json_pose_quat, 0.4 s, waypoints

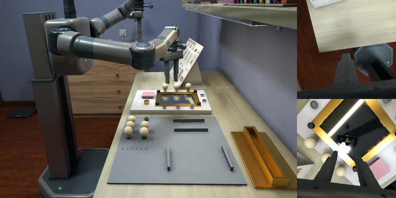R 606 -75 110, 1 0 -100, -80 -60 -1, 47. L 402 339 301, 0 0 -100, 0 -100 0, 0. Base. Camera 557 -1406 512, -6 93 -36, 100 5 -3
{"right": {"position": [0.606, -0.075, 0.110], "rotation": [0.003, -0.894, 0.448, -0.004], "gripper": 0.047}, "left": {"position": [0.402, 0.339, 0.301], "rotation": [0.002, 1.000, 0.002, 0.001], "gripper": 0.000}, "base": [0.000, 0.000, 0.000]}

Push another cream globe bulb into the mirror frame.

{"right": {"position": [0.526, -0.221, 0.109], "rotation": [-0.001, -0.823, 0.569, 0.001]}, "left": {"rotation": [0.001, 1.000, 0.002, 0.001]}}
